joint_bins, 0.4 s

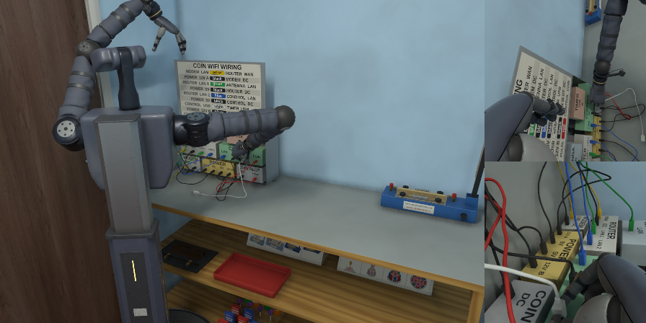R joints 104 77 -135 104 58 -4 -31, 559 -391 898, 66 -26 -71, 37 93 0, 2, tips 16 36 124, 16 60 125, 7 45 62, -10 43 56, -22 42 51. L joints 143 -3 -86 42 -46 96 156, 422 -93 1451, 15 16 -97, -13 98 14, 96, tips 15 12 123, 21 -106 124, 4 -106 125, -13 -107 122, -28 -104 102. Torso joints 701. Base. Camera -1350 -373 1599, 94 -1 -35, -2 -100 -3

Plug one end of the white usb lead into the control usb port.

52 134 217 136 51 95 204 0 128 131 126 128 125 126 128 128 128 128 128 128 128 128 128 128 128 128 127 128 128 128 255 128 128 128 128 128 128 128 128 128 128 128 128 128 128 128 128 128 128 128
